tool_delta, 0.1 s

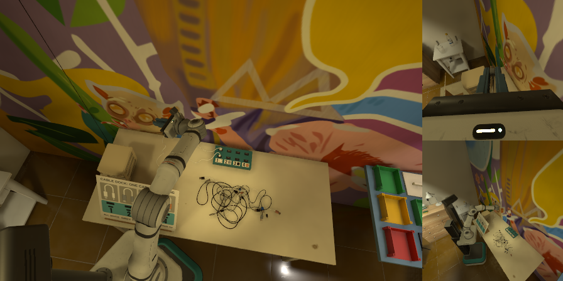R -186 949 614, -81 43 41, 45 0 89, 10. Base. Camera 2194, 5 87 49, 100 -6 0

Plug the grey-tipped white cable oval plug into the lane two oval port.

R477510479500499500490 B500500500
